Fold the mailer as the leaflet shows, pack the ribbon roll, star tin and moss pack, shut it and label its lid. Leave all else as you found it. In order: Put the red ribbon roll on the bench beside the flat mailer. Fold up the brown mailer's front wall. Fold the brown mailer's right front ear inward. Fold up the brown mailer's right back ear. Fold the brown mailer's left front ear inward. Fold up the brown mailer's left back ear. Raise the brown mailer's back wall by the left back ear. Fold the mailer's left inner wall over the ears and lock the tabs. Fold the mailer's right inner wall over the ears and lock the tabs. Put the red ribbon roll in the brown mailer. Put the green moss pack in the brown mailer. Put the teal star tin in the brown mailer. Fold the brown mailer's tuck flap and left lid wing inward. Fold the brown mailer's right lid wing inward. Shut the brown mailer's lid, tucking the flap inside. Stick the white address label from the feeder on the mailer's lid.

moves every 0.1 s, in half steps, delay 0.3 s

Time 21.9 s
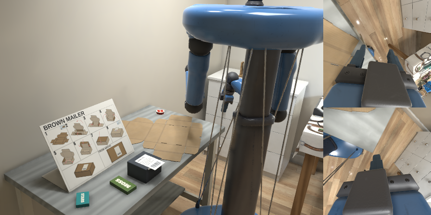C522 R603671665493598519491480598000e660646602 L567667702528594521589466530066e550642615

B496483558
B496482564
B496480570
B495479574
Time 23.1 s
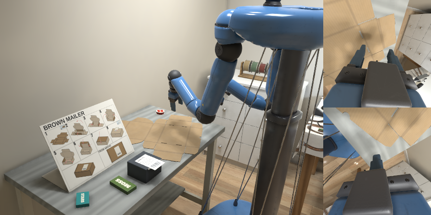C522 R580671652483598512438480576000e662646632 L530666663511594533557466575066e563642582

B496483561
B496484555
B497486548
B497489540
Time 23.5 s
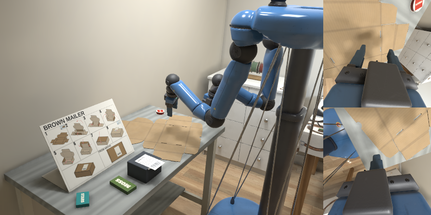C522 R574671644481598508423480560000e658646643 L522666644504594535539466586066e573642572

B498491531
L499500499 B498494522
B499496513
hold
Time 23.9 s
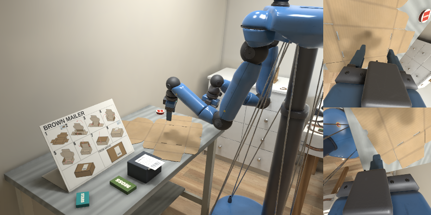C522 R570671638480598505415480548000e654646650 L519666630498594535526466590066e581642566

hold
hold
hold
hold
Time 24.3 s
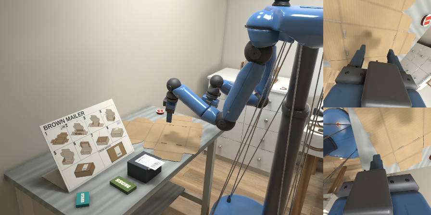C522 R570671636480598504413480544000e652646652 L519666626497594535522466592066e583642565

R500510503 L497526503500500500460
R500522503 L492552509500500500460
R500530500500496497500 L491568523503500497460
R500534494499494493500 L490572535505502496460
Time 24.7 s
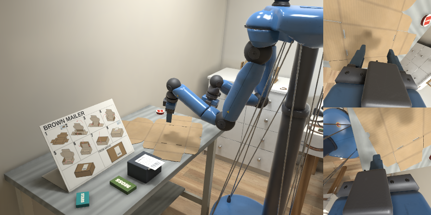C522 R569672636480598504413480544000e652646652 L519667626497593535522466592066e583642565

R502534490499492490500 L492570539505502496460
R504532489501492489500 L495562536503500495472
R504532486499490487500 L497554524
R505530485499490487500 L499546508
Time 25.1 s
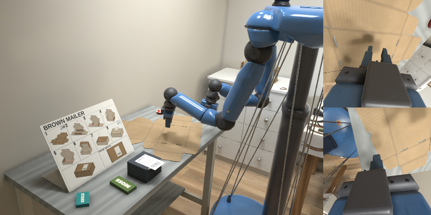C522 R570679636483599503411484542000e653646652 L517682632499593537522464591026e583642566

R507528483499490487500 L501534502
R507528483499488487500 L500522500
R505526485498490489500 L500514500
R504520489499494490500 L500516500
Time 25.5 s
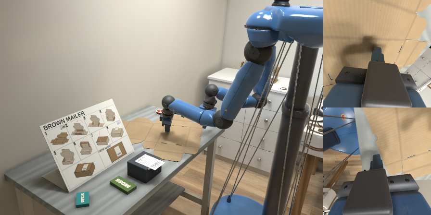C522 R571686633493600502407492535000e651646651 L516694636501593538521463590000e581641568

R499512496
R498504501
R498500501
hold
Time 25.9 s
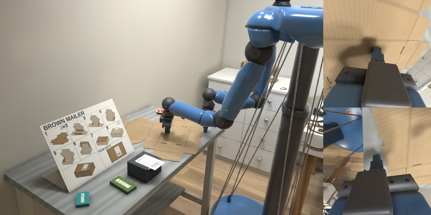C522 R572691630500600502404500529000e647646650 L516695636501592538521462590000e581641568

R498500501500498500500
hold
R496506501 L500518500
R496516501 L500522500
